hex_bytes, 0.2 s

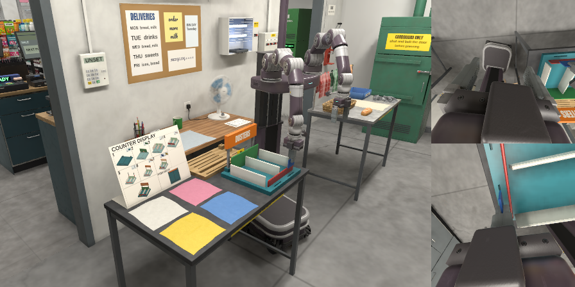R 407 721 1542, -2 100 0, -76 -2 65, 3. L 698 539 1697, 0 100 0, -83 0 -56, 94. Base. Camera 832, 0 37 93, 100 1 0

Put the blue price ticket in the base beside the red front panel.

7FC7FD906800800800FFF800800800800800800000800800800
